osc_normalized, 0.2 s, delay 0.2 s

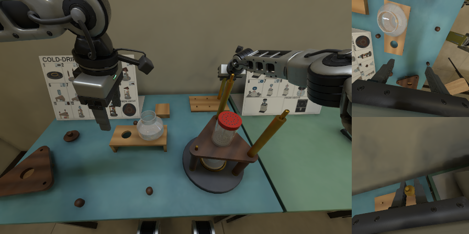R 750 -255 139, 67 -2 -74, -3 -100 0, 18. L 358 163 263, 0 17 -98, -100 -1 0, 74. Base. Head 0 46. Camera 120 0 495, 69 0 -72, 0 -100 0

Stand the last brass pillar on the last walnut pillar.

[-0.006, 0.006, 0.130, 0.001, 0.000, 0.028, 1.00, 0.000, 0.000, 0.000, 0.000, 0.000, 0.000, -0.35, 0.000, 0.000, 0.000, 0.000, 0.000]
